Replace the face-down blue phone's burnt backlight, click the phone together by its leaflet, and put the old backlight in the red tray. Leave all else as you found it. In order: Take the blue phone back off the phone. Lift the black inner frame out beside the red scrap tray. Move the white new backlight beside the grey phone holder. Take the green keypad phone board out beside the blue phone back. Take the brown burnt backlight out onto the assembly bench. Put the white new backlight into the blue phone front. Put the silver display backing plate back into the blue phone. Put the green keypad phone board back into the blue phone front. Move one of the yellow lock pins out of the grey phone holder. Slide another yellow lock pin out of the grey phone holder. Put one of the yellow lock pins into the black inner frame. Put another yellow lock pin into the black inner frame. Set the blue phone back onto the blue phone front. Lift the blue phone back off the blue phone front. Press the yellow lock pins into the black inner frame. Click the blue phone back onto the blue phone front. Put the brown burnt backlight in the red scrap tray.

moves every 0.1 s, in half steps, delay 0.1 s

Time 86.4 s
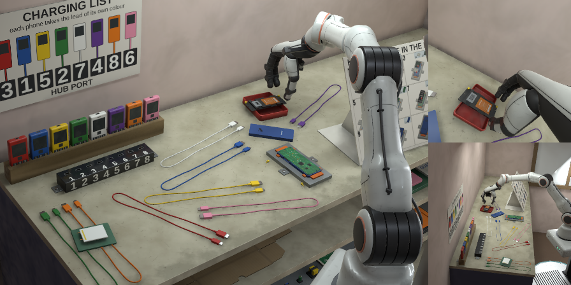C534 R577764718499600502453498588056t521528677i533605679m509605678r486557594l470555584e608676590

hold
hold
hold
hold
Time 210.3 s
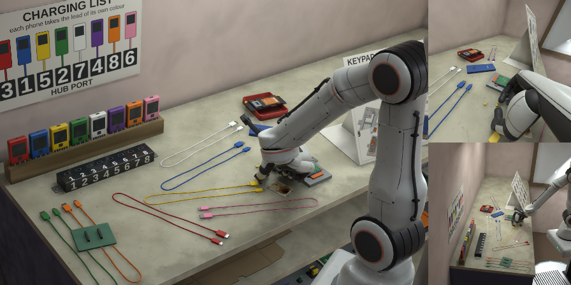C534 R565781632474591531573497568005t524546655i526583655m509561605r486557593l470556584e604647535

hold
Rt500501500i498510503l501500500
Ri498510504
R508500501i498511504
R510490499
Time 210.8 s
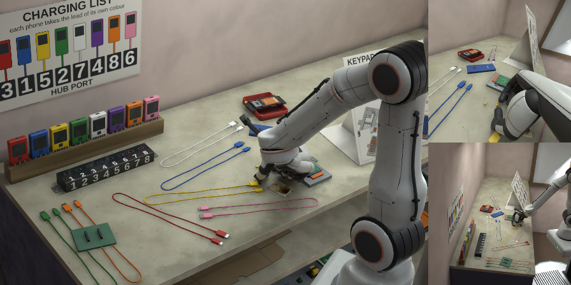C534 R565781632474591532573497568005t524546655i525584656m509561605r486557594l470555584e604647535

R512482495t500501500
R511478491i499503501
R507476491i501494498
Ri501492498
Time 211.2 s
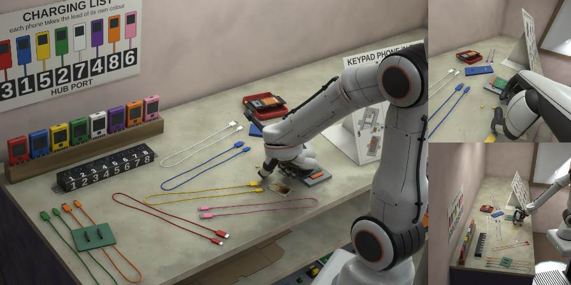C534 R567777631474591531573498568009t524547655i524594659m509561605r486557594l470555584e607646531

Ri501494498
R500500500
hold
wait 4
R500500498502516500500
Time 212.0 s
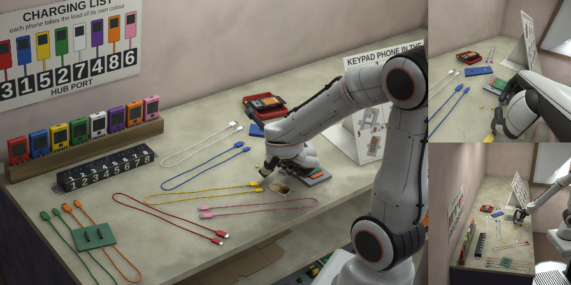C534 R567776630474591531573498568006t524547655i525587657m509561605r486557594l470555584e609646529

R496502498504530502500
R492504499506536502500
R492504499506538500500
R492502499506536500500
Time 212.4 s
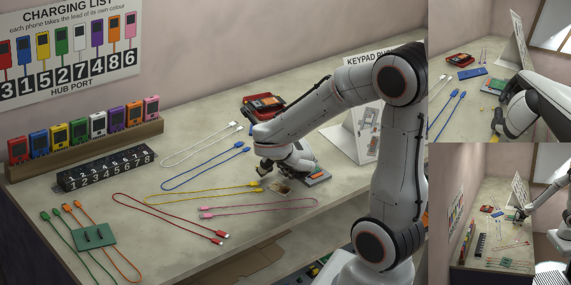C534 R566776630479590538584497553006t524547655i525587657m509561605r486557594l470555584e604647533

R492502499506536500500
R494504498504536502500
R492504501504536502500
R492502501506536500500
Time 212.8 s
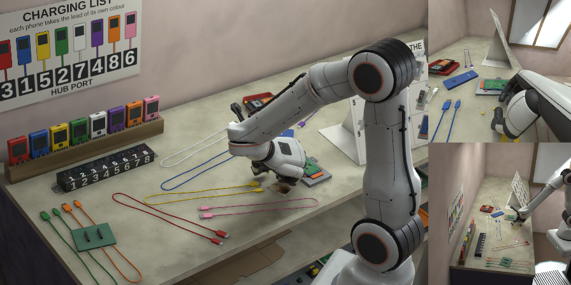C534 R565777630491588546596495528005t524547655i525587657m509561605r486557594l470555584e594650540

R492504501506536500500
R492504501506536502500
R492502501504536502500
R494502500504536502500
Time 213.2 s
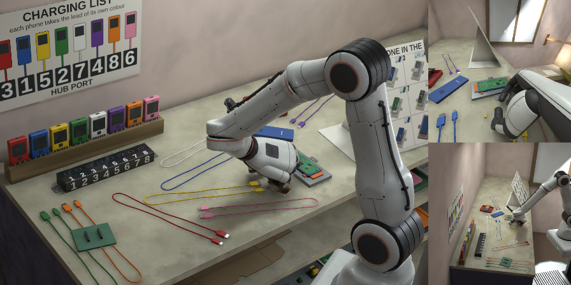C534 R564778631504586551600495500005t524547655i525587657m509561605r486557594l470555584e585654547

R494502502506536502500
R494502502506536500500
R492504501506536500500
R492504503506536502500
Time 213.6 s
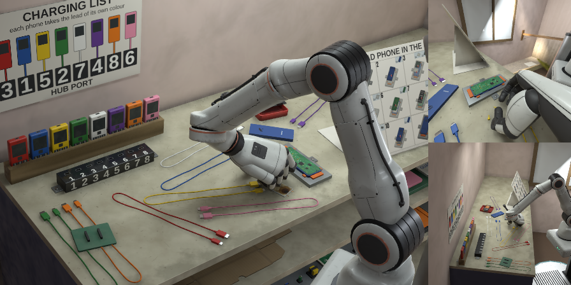C534 R563778631518584552596496472005t524547655i525587657m509561605r486557594l470555584e578659553

R494502502504532502500
R498500502504518502500
R500500500502506500500
hold
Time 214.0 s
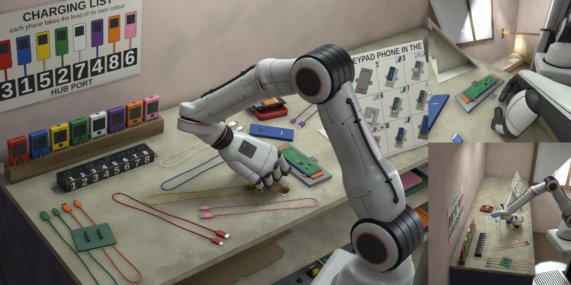C534 R562779631529582549587499451005t524547655i525587657m509561605r486557594l470555584e573665559

hold
hold
R506506502500492500500
R510514505500488500500
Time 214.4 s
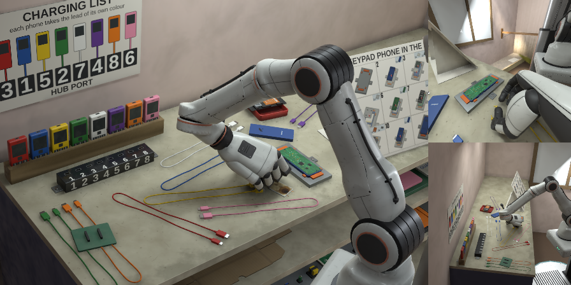C534 R562779631529582550587498451005t524547655i525587657m509561605r486557594l470555584e573665559

R508514503500492502500
R504512502
hold
Rl500501501
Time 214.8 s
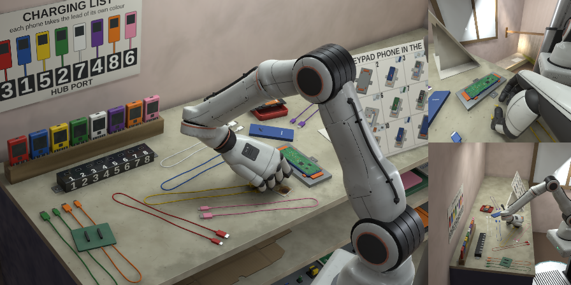C534 R563781632526583549590498455005t524547655i525587657m509561605r486557594l470555584e573664559

hold
hold
hold
Rl499500501
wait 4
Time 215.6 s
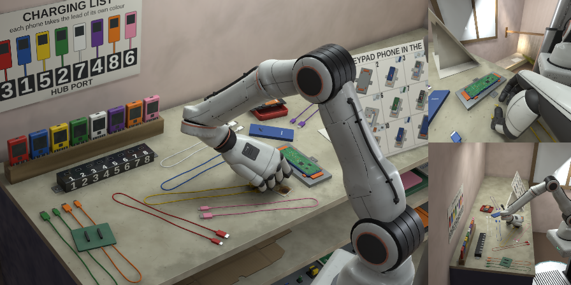C534 R563781632526583549589498455006t524547655i525587657m509561605r486557594l470555585e573664559

hold
hold
R500502502494504504500l501500501
R500500504487510509500
R500498502490508505500
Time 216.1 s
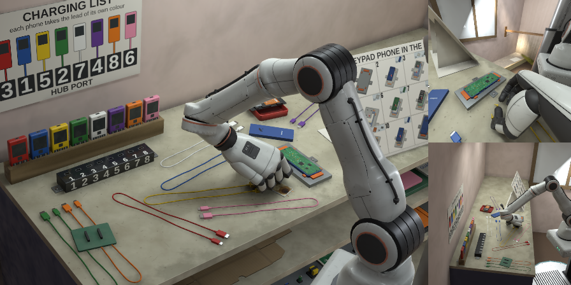C534 R563782632525586545589499454005t525548654i525587657m509561605r486557594l470555585e574664560

R500500500l500500499
R500502498500500500500
R502502500
R502502500t499499501i500499500
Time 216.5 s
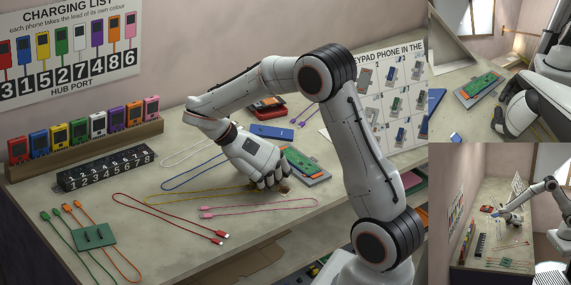C534 R563782632525588541587498451005t525548654i525587657m509561605r486557594l470555585e574665561

hold
Rt499498501
hold
Rt498498501
Ri500499500
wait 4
R502500500
hold
Rt498498502
hold
Rt499501501i500497500
R500502498t500505500i501495500
Ri501495500
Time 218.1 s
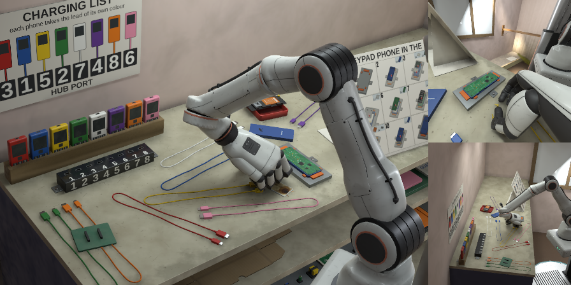C534 R563781632525587542587499451004t524548655i525585657m509561605r486557594l470555585e575665561

Rt500504500i501495500
Rt499503500i500495500
Rt499503500i500495500
Rt499503500i500495500
